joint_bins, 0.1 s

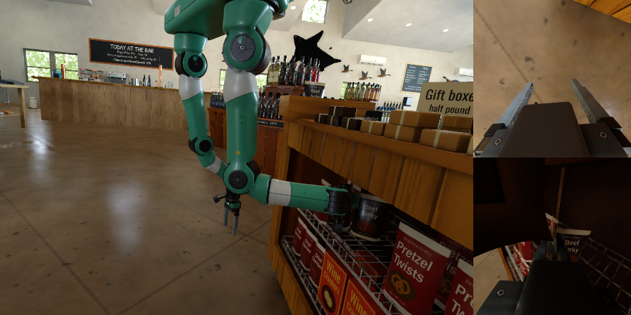R joints 45 -3 95 -103 73 95, 389 -270 626, 87 44 -21, 45 -89 0, 20. L joints 0 5 50 0 -54 0, 229 200 302, 0 0 -100, 0 -100 0, 80. Torso joints 13. Base. Camera -336 -758 896, 50 84 -22, 87 -49 9

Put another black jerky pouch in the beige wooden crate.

134 127 129 129 134 127 54 128 128 128 128 128 128 255 128 128 128 128
